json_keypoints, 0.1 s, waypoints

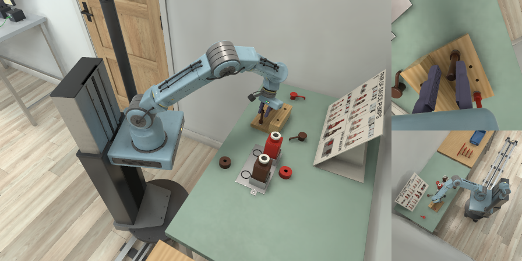R 562 171 95, -17 -19 -97, -76 65 1, 24. Base. Camera 434 -776 925, -14 68 -72, 99 15 -4
{"arm": {"points": [582.4, 194.0, 210.7, 578.3, 156.2, 94.8, 544.7, 185.0, 95.0]}, "base": [0.0, 0.0, 0.000]}

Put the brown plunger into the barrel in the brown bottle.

{"arm": {"points": [582.4, 194.2, 211.8, 571.9, 161.9, 95.9, 551.2, 179.7, 96.0]}, "base": [0.0, 0.3, 0.001]}
